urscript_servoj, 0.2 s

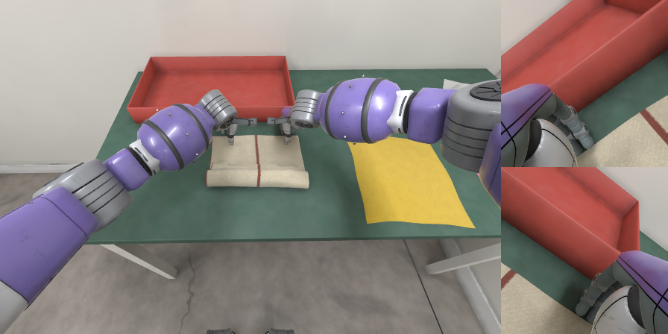R joints 97 25 -109 70 45 -43 73, 628 -116 24, 0 0 -100, 100 0 0, 26, tips 15 26 124, 21 68 125, 4 67 125, -13 68 121. L joints 70 15 -59 67 20 -62 49, 626 60 23, -1 0 -100, -100 -1 1, 26, tips 15 -26 124, 21 -67 125, 4 -67 125, -12 -68 122. Torso joints 470. Base. Head 0 55. Camera 140 0 547, 57 0 -82, 0 -100 0
servoj([1.6908, 0.4396, -1.9027, 1.2242, 0.7826, -0.7583, 1.2824]) # right
rq_move(185) # right
set_thumb([0.015, 0.026, 0.124]) # right
set_index([0.021, 0.068, 0.125]) # right
set_middle([0.004, 0.067, 0.125]) # right
set_ring([-0.013, 0.068, 0.121]) # right
servoj([1.2214, 0.2600, -1.0303, 1.1680, 0.3549, -1.0847, 0.8535]) # left
rq_move(186) # left
set_thumb([0.015, -0.026, 0.124]) # left
set_index([0.021, -0.067, 0.125]) # left
set_middle([0.004, -0.067, 0.125]) # left
set_ring([-0.012, -0.068, 0.122]) # left
set_torso([0.470])
set_base([0.000, 0.000, 0.0000])
set_head([-0.0015, 0.9614])

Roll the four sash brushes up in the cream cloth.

servoj([1.6769, 0.4313, -1.9041, 1.2015, 0.7684, -0.7366, 1.2810]) # right
rq_move(186) # right
set_index([0.021, 0.067, 0.125]) # right
set_middle([0.004, 0.068, 0.125]) # right
servoj([1.2248, 0.2551, -1.0431, 1.1435, 0.3569, -1.0615, 0.8588]) # left
set_thumb([0.015, -0.026, 0.125]) # left
set_head([0.0011, 0.9612])
